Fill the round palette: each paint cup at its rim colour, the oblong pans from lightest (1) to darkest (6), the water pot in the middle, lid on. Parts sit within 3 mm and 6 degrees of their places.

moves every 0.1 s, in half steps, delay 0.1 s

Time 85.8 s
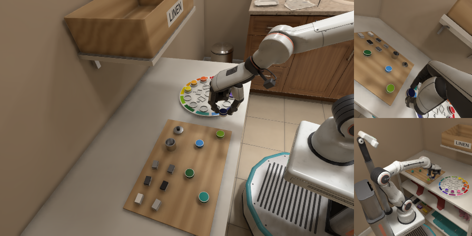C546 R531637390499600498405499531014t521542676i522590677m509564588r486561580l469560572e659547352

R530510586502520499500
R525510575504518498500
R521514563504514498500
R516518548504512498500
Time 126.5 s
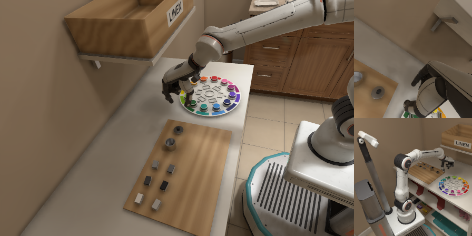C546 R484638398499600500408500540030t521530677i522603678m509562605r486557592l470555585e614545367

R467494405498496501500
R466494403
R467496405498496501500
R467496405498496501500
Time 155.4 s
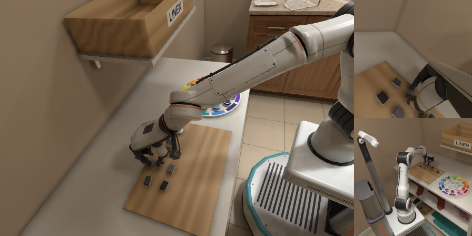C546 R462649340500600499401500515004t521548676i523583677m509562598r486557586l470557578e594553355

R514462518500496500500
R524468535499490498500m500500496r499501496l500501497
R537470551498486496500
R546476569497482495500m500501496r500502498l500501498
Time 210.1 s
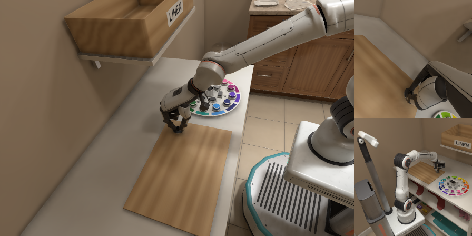C546 R484650379499600499402499518001t521550677i523582679m509562605r486557594l470555585e612546365

Rt501507497i501492497m500500496r500500496l501501497
Rt501510498m500499495l501501496
Rt501510498i501492498m500500495r500500496l501501496
Rm500500495r500500496l501501496
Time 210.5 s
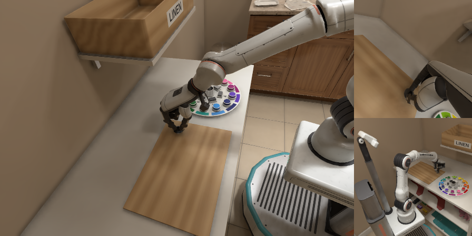C546 R484650379499600499402499518000t522550676i523580678m509561601r486557590l470556581e612546365

Rm500500496r500501496
R503498501m500500496r500501496l500501497
Rm500500496r500501496l500501497
hold
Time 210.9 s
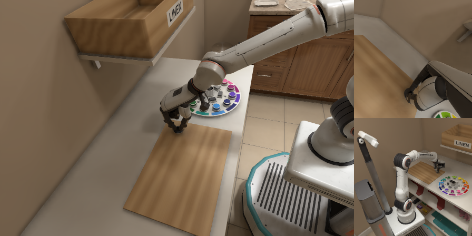C546 R484650379499600499402499518000t522551676i523580678m509562596r486558585l470558577e612546365

Rm500500496r500501496l500501497
hold
R503494501m500501497r499501497l500501498
R503488501
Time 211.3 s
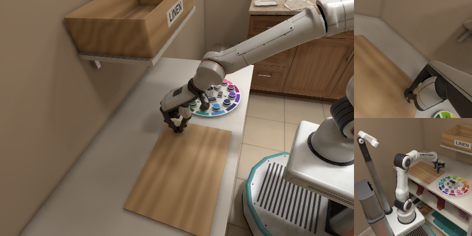C546 R484650379499600499402499518000t522551676i523580678m509562592r486559581l469559573e612546365

R503476501m500502498r499502499
R503464501
R505458506500502500500
R513458516500504500500
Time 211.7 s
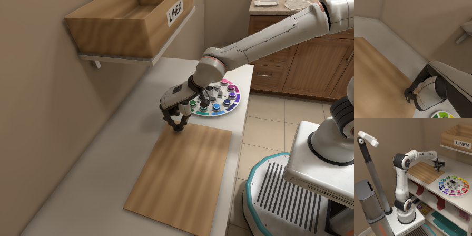C546 R484644379499600499402499519000t522551676i523580678m509564590r485561580l469559573e615545365

R523464531500506500500
R532468546500510500500
R543474559499512498500
R551480570500514500500
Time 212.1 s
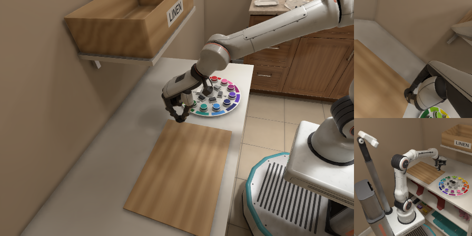C546 R489637387499600499403499525001t522551676i523580678m509565589r485561580l469559573e622544364

R555486577502514499500
R557490581502514499500
R556496579501514497500
R557500581501514497500
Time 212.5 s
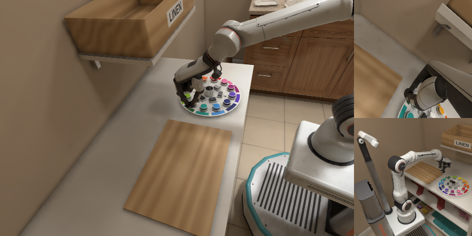C546 R501635403498600499406499535000t522551676i523580678m509565589r485561580l469559573e629543364

R556502579502514499500
R556504579502514499500
R553504574502514499500
R547506566501514497500
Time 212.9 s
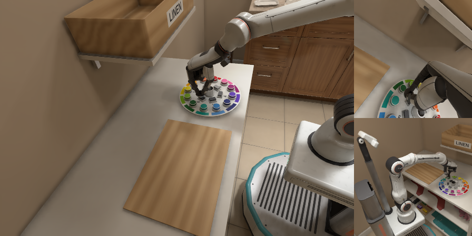C546 R513635421498600498410499544000t522551676i523580678m509565589r485561580l469559573e633543363

R539506554501512497500
R532506545502510499500
R523504531502506499500
R514504518502504499500
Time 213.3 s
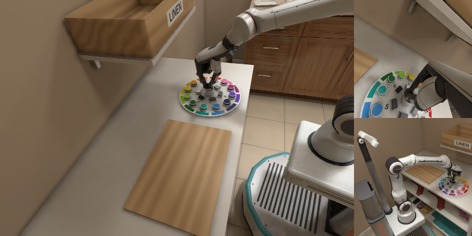C546 R520637432498600498414499552000t522551676i523580678m509565589r485561580l469559573e633543363

R507502510
hold
hold
hold
